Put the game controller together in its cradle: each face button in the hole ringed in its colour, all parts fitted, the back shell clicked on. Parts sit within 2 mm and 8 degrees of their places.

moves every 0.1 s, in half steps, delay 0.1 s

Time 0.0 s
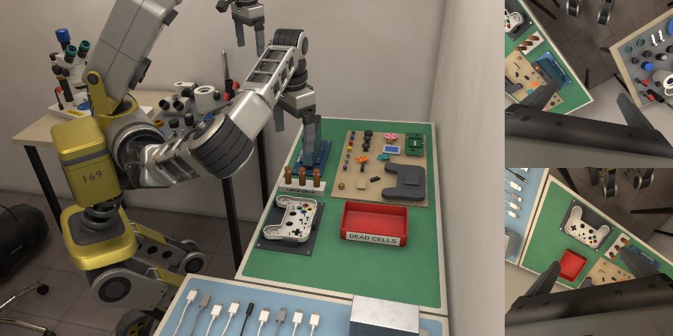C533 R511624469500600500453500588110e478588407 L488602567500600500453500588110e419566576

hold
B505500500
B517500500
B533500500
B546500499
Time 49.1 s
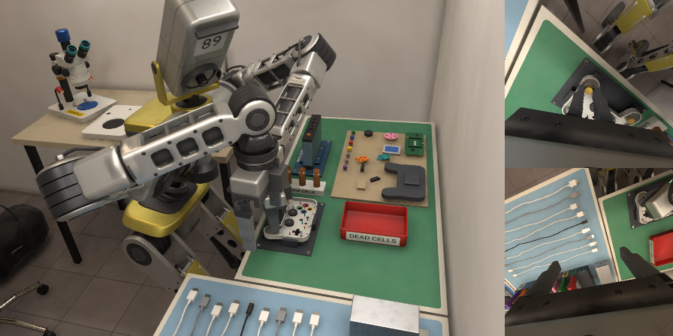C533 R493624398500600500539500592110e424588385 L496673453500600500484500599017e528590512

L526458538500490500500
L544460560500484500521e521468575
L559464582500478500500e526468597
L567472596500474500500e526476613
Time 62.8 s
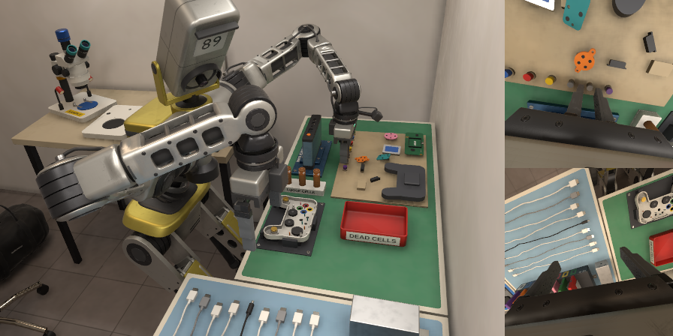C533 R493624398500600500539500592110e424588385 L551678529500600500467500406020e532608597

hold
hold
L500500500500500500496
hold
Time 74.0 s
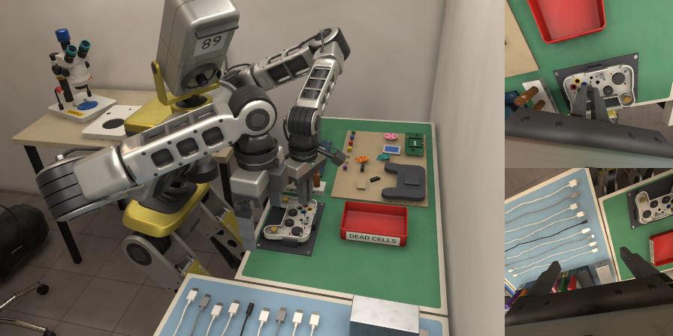C533 R493624398500600500539500592110e424588385 L516668467499600500432500426010e541595532

L500516500499500498500
hold
hold
hold
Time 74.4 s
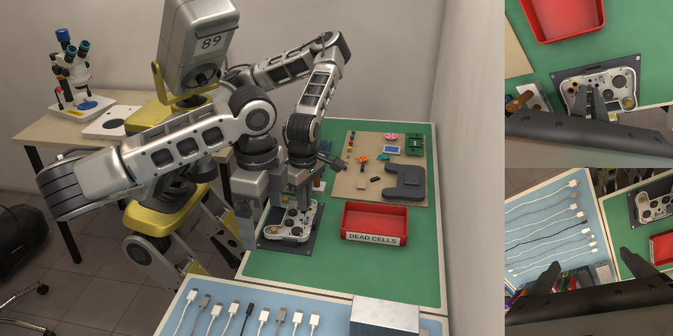C533 R493624398500600500539500592110e424588385 L516670467500600500432500426010e541595531

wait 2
L502506499
L501514498
L501518498
L500518500
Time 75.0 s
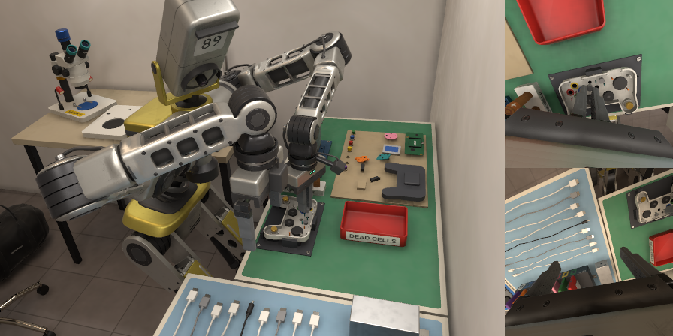C533 R493624398500600500539500592110e424588385 L516672466500600500432500426010e541596531

L500516500
L500514500
hold
L500504500
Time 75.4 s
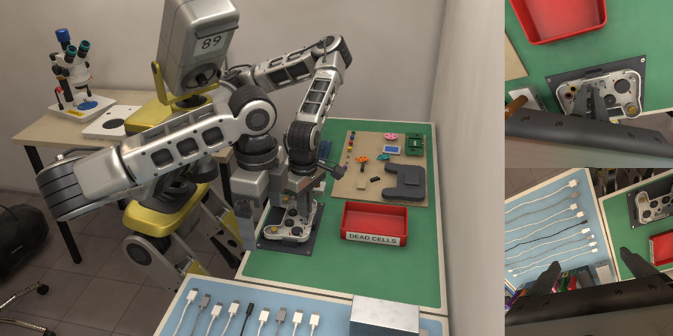C533 R493624398500600500539500592110e424588385 L516675466500600500432500426010e541598530

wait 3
L502500499
hold
hold
L499500498
hold
L498500501
L501500502
hold
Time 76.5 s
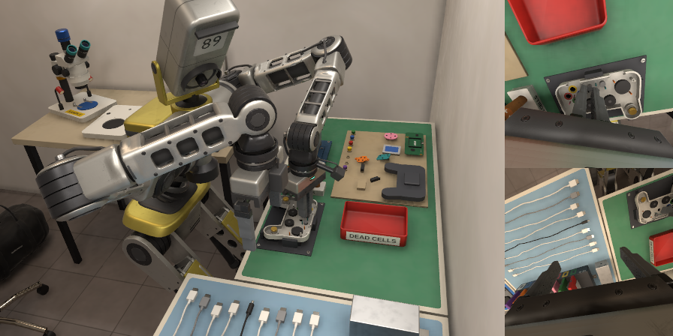C533 R493624398500600500539500592110e424588385 L516675466500600500432500426010e541598530

hold
L502500499500500500503
hold
hold
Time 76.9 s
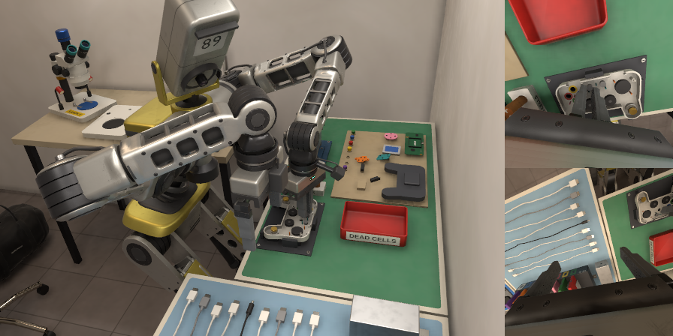C533 R493624398500600500539500592110e424588385 L516675466500600500432500426012e541598530

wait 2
L498494501
L498486501e494486502
L501472502
L505460509
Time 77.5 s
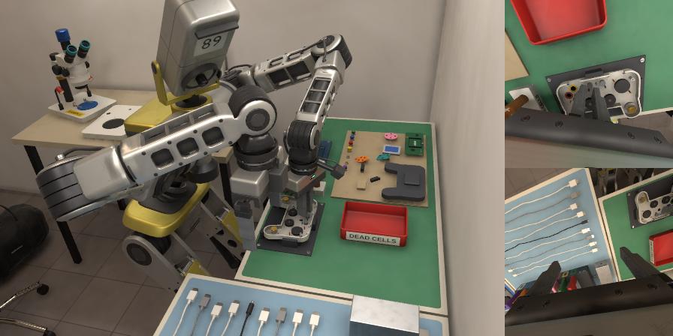C533 R493624398500600500539500592110e424588385 L516674467500600500432500426013e541597531

L517450528
L530450551500500500510
L544456574
L555466590
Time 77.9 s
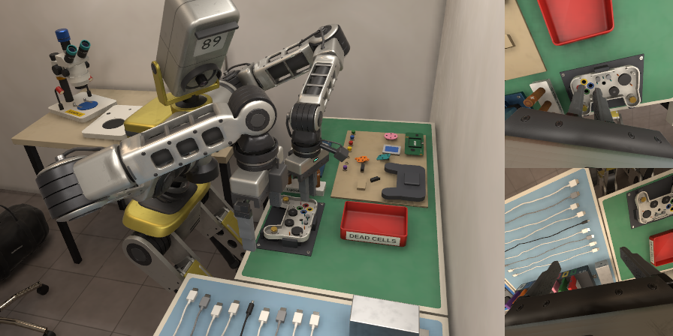C533 R493624398500600500539500592110e424588385 L521663474500600499432500426023e542592545

L560480599
L558492601
L559502603e488520610
L560510601e480524606
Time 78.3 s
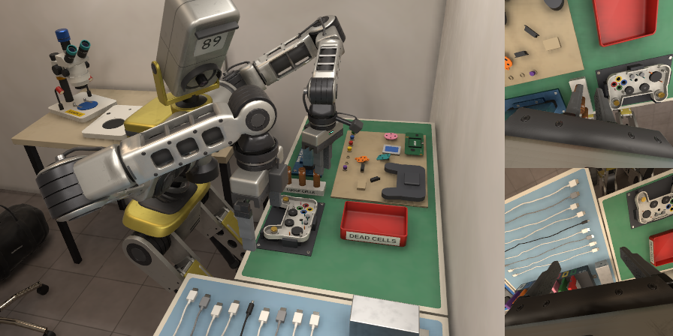C533 R493624398500600500539500592110e424588385 L532659492500600499432499426023e542594563

L560522599
L556532594
L544542576
L532546555
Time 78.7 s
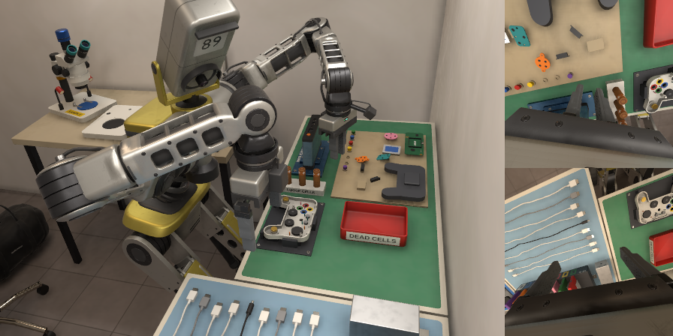C533 R493624398500600500539500592110e424588385 L544663513500600499432499426023e537601585

L518544530
L508536512
L503524503
L501512502
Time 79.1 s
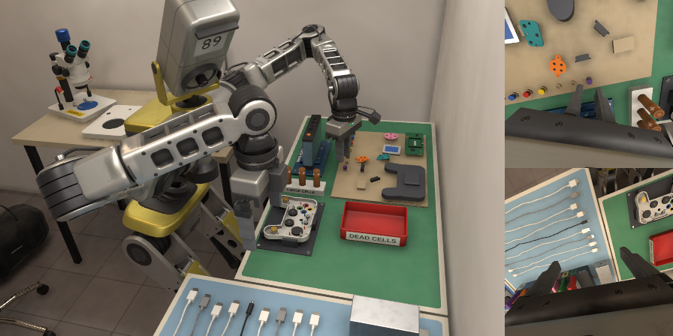C533 R493624398500600500539500592110e424588385 L549672521500600500432500426023e536607592

L500506500
hold
hold
hold
